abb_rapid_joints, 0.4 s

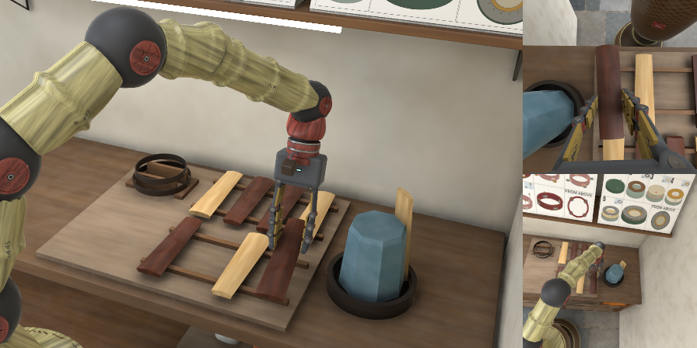R joints 5 19 33 70 -8 73 -26, 604 -86 104, -28 -12 -95, -42 91 1, 48. Torso joints 93. Base. Camera -133 -713 839, 62 59 -52, 70 -72 1
MoveAbsJ [4.9,19.4,33.1,69.9,-8.3,73.4,-26.3], vmax, fine, tool0;
g_MoveTo 48.1;
Set_torso [93.4];
Set_base [0.0,0.0,0.0];

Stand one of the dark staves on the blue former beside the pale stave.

MoveAbsJ [15.2,3.2,36.9,81.1,5.5,56.4,-47.0], vmax, fine, tool0;
g_MoveTo 35.7;
Set_base [0.2,0.0,0.0];
